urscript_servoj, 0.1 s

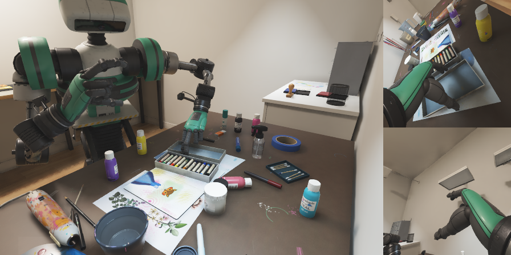R joints 24 13 -3 113 124 -52 -41, 477 -50 310, 1 100 0, 42 0 91, 96, tips 15 -12 123, 23 106 124, 6 106 125, -10 41 66, -21 39 59. L joints 11 81 -15 130 86 -49 -24, 402 219 32, 0 1 -100, -51 86 1, 96, tips 15 9 124, 23 -102 125, 6 -103 126, -10 -40 66, -22 -39 60. Torso joints 169. Base. Camera 1008 -202 406, -76 53 -37, 57 82 0
servoj([0.4170, 0.2240, -0.0551, 1.9796, 2.1649, -0.9018, -0.7227]) # right
rq_move(0) # right
set_thumb([0.015, -0.012, 0.123]) # right
set_index([0.023, 0.106, 0.124]) # right
set_middle([0.006, 0.106, 0.125]) # right
set_ring([-0.010, 0.041, 0.066]) # right
set_little([-0.021, 0.039, 0.059]) # right
servoj([0.1902, 1.4156, -0.2537, 2.2618, 1.5033, -0.8547, -0.4124]) # left
rq_move(0) # left
set_thumb([0.015, 0.009, 0.124]) # left
set_index([0.023, -0.102, 0.125]) # left
set_middle([0.006, -0.103, 0.126]) # left
set_ring([-0.010, -0.040, 0.066]) # left
set_little([-0.022, -0.039, 0.060]) # left
set_torso([0.169])
set_base([0.000, 0.000, 0.0000])

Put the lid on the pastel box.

rq_move(1) # right
set_thumb([0.015, -0.011, 0.123]) # right
set_index([0.024, 0.106, 0.124]) # right
set_ring([-0.010, 0.041, 0.065]) # right
set_little([-0.021, 0.040, 0.059]) # right
servoj([0.1839, 1.3956, -0.2715, 2.2502, 1.4796, -0.8473, -0.4213]) # left
set_index([0.023, -0.103, 0.126]) # left
set_middle([0.007, -0.102, 0.126]) # left
set_little([-0.021, -0.039, 0.060]) # left
set_base([0.000, 0.000, 0.0002])
